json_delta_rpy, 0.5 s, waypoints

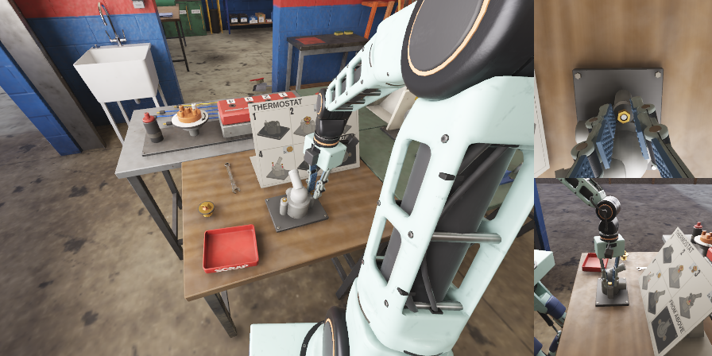R 451 -24 958, 0 0 -100, -87 -50 0, 21. Base. Camera 1 134 1459, 71 -1 -71, -2 -100 0

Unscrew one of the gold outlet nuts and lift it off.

{"arm": {"position": {"x": -6.0, "y": 0.1, "z": 0.0}, "rotation": {"roll": -0.2, "pitch": -0.1, "yaw": -65.4}}, "base": {"forward": -0.2, "left": 0.4, "turn_left": 0.0}}
